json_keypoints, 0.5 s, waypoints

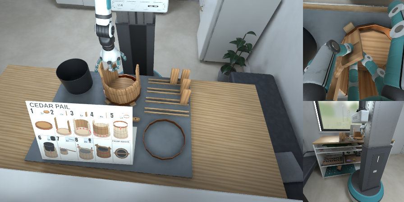R 446 -79 956, -3 -1 -100, 82 57 -3, 8, tips 0 -13 146, 89 -29 145, 6 9 147, -7 9 146, -90 -29 145. Base. Camera 1164 150 1704, -56 -1 -83, -3 100 2
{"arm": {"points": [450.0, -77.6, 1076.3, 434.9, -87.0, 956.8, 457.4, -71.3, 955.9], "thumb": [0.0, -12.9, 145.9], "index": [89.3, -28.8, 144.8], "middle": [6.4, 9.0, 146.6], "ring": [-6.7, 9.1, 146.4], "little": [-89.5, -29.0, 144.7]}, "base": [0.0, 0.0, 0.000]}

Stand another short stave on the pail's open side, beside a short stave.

{"arm": {"points": [450.4, -77.0, 1072.9, 434.2, -87.4, 953.4, 459.4, -69.9, 952.4], "thumb": [0.0, -15.1, 145.6], "index": [89.4, -28.7, 144.8], "middle": [7.6, 10.6, 146.1], "ring": [-8.1, 10.8, 145.7], "little": [-89.9, -29.2, 144.8]}, "base": [0.1, 0.3, 0.000]}
